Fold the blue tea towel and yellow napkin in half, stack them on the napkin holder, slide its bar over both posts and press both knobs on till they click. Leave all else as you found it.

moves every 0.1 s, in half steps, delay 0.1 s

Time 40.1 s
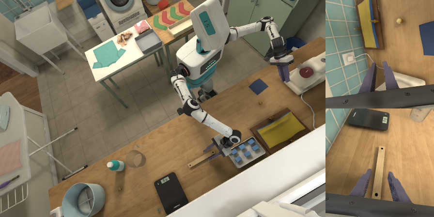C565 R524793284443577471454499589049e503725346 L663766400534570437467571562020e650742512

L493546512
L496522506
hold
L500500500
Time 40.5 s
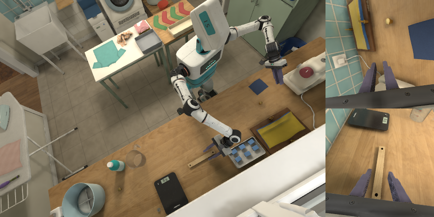C565 R524794284443576470454500589049e503725346 L661777403533571437467571562020e648744518

hold
hold
R496504498
R492510497
R486518493e485518491
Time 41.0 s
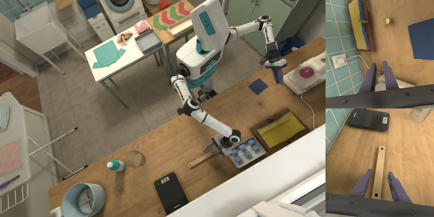C565 R523795284443577470454500589049e502725346 L662777403533571438467571562020e648744518

R481526489
R475532488
R473534486
R473532486e480520493
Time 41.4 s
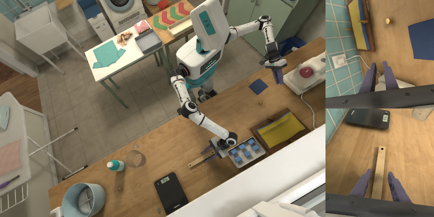C565 R519801281443576470454500589049e499729344 L661777403533571438467571562020e648744518

R475528488e479526491
R483520491
R490514495
hold
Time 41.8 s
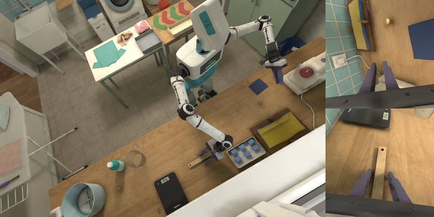C565 R515806279443577470454500589049e496733343 L661777403533571438467571562020e648744518

hold
hold
R500500500500500500463
hold
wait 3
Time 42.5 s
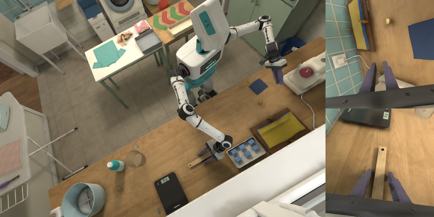C565 R515806279443576470454500589032e496733343 L661777403533571438467571562020e648744518

hold
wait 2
R500494502
R500482502
R508464503502494498500
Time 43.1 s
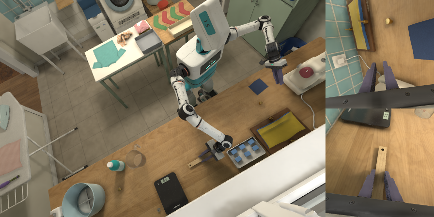C565 R515806279443576470453500589027e495733343 L661777403533571438467571562020e648744518

R522450507504482494500
R539448516508468493500
R558454524509452491500
R570458528507442492500
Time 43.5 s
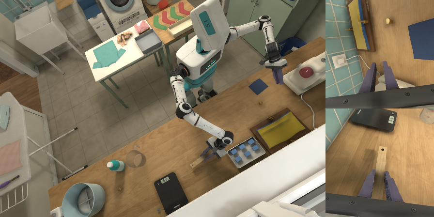C565 R521795282452580464438499579027e488725343 L661777403533571438467571562020e648744518

R574458529506438494500
R576460531502436496500
R578460531496436498500
R576460531492438501500
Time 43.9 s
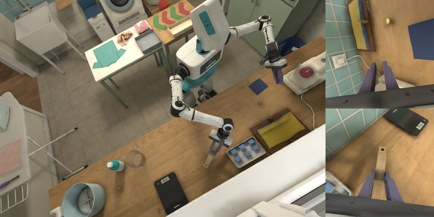C565 R535787287474583450411500546027e482720344 L661777403533571438467571562020e648744518

R574460529490440503500
R560466524490450503500
R541476517492466501500
R523486511494480500500 L500500500
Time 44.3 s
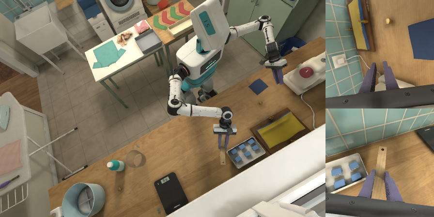C565 R551778294499578437400500501027e478716346 L662777403533571438467571562020e648744518

R510494503
hold
hold
hold
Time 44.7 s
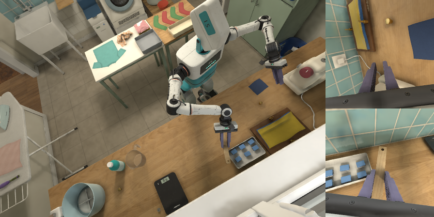C565 R554777295503577436400500495027e477716346 L662777403533571438467571562020e648744518

B500500504
B500500515
B500500531
R502498502 L502500502 B500500546
